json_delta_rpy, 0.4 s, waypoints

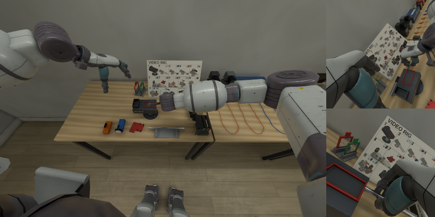R 598 77 94, 17 3 -98, 98 13 17, 8, tips 21 45 152, 34 73 154, 9 74 154. L 498 303 348, 2 0 -100, -87 50 -2, 119, tips 21 14 152, 30 -130 154, 6 -130 154. Base. Head 8 54. Camera 101 11 718, 58 8 -81, 14 -99 0

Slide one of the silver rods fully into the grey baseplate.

{"right": {"position": {"x": -1.3, "y": 8.8, "z": 0.6}, "rotation": {"roll": 0.1, "pitch": -0.1, "yaw": 0.1}, "grip": 0.00, "thumb": {"thumb_x": 3.1, "thumb_y": 25.3, "thumb_z": -10.1}, "index": {"index_x": -2.4, "index_y": -13.8, "index_z": -5.0}, "middle": {"middle_x": -1.1, "middle_y": -13.5, "middle_z": -6.0}}, "left": {"position": {"x": 0.1, "y": -0.3, "z": 0.0}}, "base": {"forward": -0.1, "left": -0.3, "turn_left": 0.0}}
